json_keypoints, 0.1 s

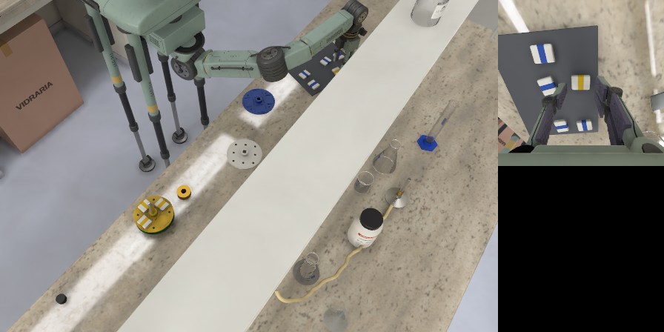R 642 441 964, 0 -1 -100, 95 -33 0, 48. Base. Camera 1168 -765 2219, -33 40 -86, 75 66 2
{"arm": {"points": [641.7, 441.7, 1083.8, 609.4, 452.0, 963.8, 674.0, 429.8, 963.9]}, "base": [0.0, 0.0, 0.000]}

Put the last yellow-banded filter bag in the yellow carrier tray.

{"arm": {"points": [642.0, 440.5, 1080.8, 609.9, 451.2, 960.7, 674.5, 429.0, 960.9]}}
